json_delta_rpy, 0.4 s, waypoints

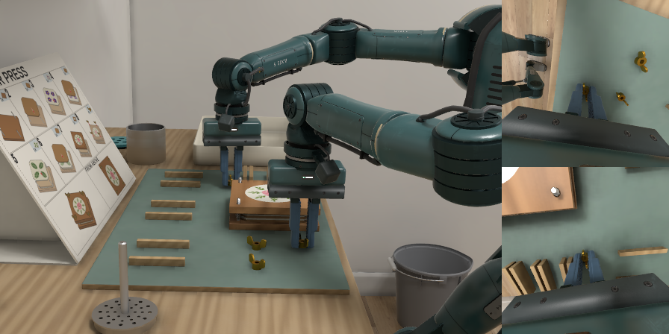R 564 -151 28, 0 -1 -100, 99 14 0, 13. L 444 151 27, 0 -1 -100, 100 3 0, 12. Base. Camera 530 1041 392, 0 -96 -27, -100 0 2

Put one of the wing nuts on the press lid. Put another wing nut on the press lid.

{"right": {"position": {"x": -4.2, "y": -1.8, "z": 32.0}, "rotation": {"roll": 0.2, "pitch": 0.3, "yaw": 23.9}, "grip": 0.00}, "left": {"position": {"x": -4.5, "y": -20.5, "z": 36.7}, "rotation": {"roll": 0.1, "pitch": 0.3, "yaw": -0.2}, "grip": 0.00}, "base": {"forward": -0.1, "left": 0.0, "turn_left": 0.0}}
